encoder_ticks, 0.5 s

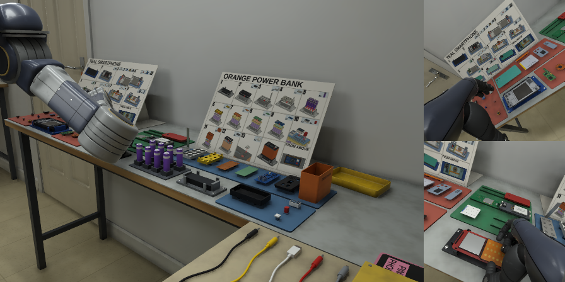R joints 77 62 -116 130 27 -55 75, 376 -116 21, 0 39 -92, 100 0 0, 27, tips 16 18 106, 16 76 108, 6 43 74, -10 40 66, -21 39 59. L joints -76 -66 146 125 93 -112 8, 268 392 236, 0 0 -100, -100 0 0, 96, tips 15 12 123, 21 -106 124, 4 -106 125, -13 -107 122, -28 -104 102. Torso joints 526. Base. Camera -256 -1059 385, 74 61 -29, 64 -76 3
2928,2752,729,3526,2355,1422,2897,27,16,18,106,16,76,108,6,43,74,-10,40,66,-21,39,59,1188,1293,3707,3471,3100,774,2143,96,15,12,123,21,-106,124,4,-106,125,-13,-107,122,-28,-104,102,526,0,0,2048

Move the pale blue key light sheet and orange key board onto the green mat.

2927,2753,733,3529,2358,1418,2897,27,16,18,106,16,76,107,6,44,74,-10,40,65,-22,39,59,1188,1293,3707,3471,3100,774,2143,96,15,12,123,21,-106,124,4,-106,125,-13,-107,122,-28,-104,102,526,0,0,2048
